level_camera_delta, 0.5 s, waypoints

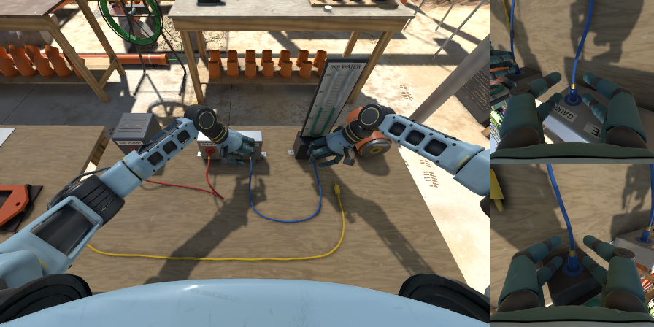R 251 571 384, -44 90 1, -90 -44 4, 30, tips 18 -23 131, 19 23 131, -19 24 131, -19 -24 131. L 4 554 380, 56 83 1, -83 56 -1, 30, tips 19 23 131, 19 -23 131, -19 -23 131, -19 24 131. Base. Head 0 57. Camera 643, 0 84 54, 100 0 0

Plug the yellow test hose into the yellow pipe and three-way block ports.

R509479493500500499499t500500500i500499500m500499500r500501500 L437451454515496534499t500500500i500500500m500501500r500499500 B500500500
